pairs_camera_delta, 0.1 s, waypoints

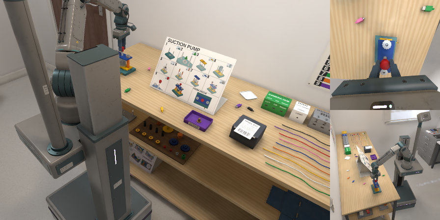R -263 -378 1423, -8 79 61, -43 53 -73, 26. Base. Camera 751, 7 -78 -62

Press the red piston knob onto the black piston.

rotation rx=-0.2 ry=+0.5 rz=+0.4 grip=+22 | base forward=+0 left=+0 turn_left=+0.0
